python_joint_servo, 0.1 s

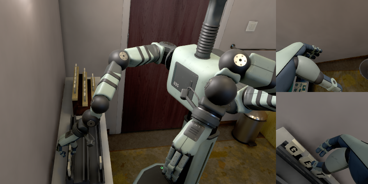R joints 99 -4 50 59 57 10 -2, 639 -61 128, 0 -1 -100, 94 -35 0, 20, tips 12 23 104, 20 55 106, 6 56 105, -8 34 55. L joints 164 54 46 111 80 -9 -27, 461 344 433, 0 0 -100, -96 -29 0, 81, tips 13 10 103, 18 -89 104, 3 -89 105, -11 -90 102. Torso joints 802. Base. Camera 767 573 862, -48 -68 -55, -85 52 10
right.servo_j([1.724, -0.070, 0.873, 1.021, 0.993, 0.168, -0.034])
right.gripper.move(0.020)
right.move_thumb(0.012, 0.023, 0.104)
right.move_index(0.020, 0.055, 0.106)
right.move_middle(0.006, 0.056, 0.105)
right.move_ring(-0.008, 0.034, 0.055)
left.servo_j([2.861, 0.948, 0.807, 1.939, 1.390, -0.160, -0.473])
left.gripper.move(0.081)
left.move_thumb(0.013, 0.010, 0.103)
left.move_index(0.018, -0.089, 0.104)
left.move_middle(0.003, -0.089, 0.105)
left.move_ring(-0.011, -0.090, 0.102)
torso.move(0.802)
base.move(0.000, 0.000, 0.000)

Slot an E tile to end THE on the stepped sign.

right.servo_j([1.697, -0.073, 0.859, 1.008, 0.974, 0.178, -0.032])
right.gripper.move(0.015)
right.move_thumb(0.013, 0.026, 0.104)
right.move_index(0.020, 0.053, 0.105)
right.move_middle(0.006, 0.054, 0.105)
